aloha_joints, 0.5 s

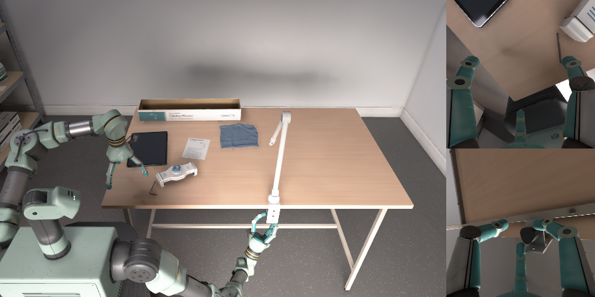R joints -3 38 4 62 29 92 -50, 385 -655 618, 43 -44 79, -55 56 62, 49, tips 0 -33 147, 28 16 147, -29 17 147. L joints 117 2 -89 80 -104 118 -50, 447 -71 815, 0 0 -100, 0 -100 0, 142, tips 0 82 147, 71 -41 147, -71 -41 147. Torso joints 24. Camera -525 -430 1712, 78 -2 -62, -1 -100 1
[2.034, 0.027, -1.560, 1.389, -1.813, 2.059, -0.877, 1.00, 0.000, 0.082, 0.147, 0.071, -0.041, 0.147, -0.071, -0.041, 0.147, -0.047, 0.656, 0.074, 1.086, 0.505, 1.602, -0.880, 0.35, 0.000, -0.033, 0.147, 0.028, 0.016, 0.147, -0.029, 0.017, 0.147, 0.024]

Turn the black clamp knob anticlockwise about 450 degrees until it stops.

[2.032, 0.027, -1.560, 1.391, -1.814, 2.057, -0.874, 1.00, 0.000, 0.082, 0.147, 0.071, -0.041, 0.147, -0.071, -0.041, 0.147, 0.350, 0.335, 0.414, 0.914, 0.343, 1.769, -1.726, 0.34, 0.000, -0.032, 0.146, 0.027, 0.016, 0.147, -0.028, 0.016, 0.146, 0.025]
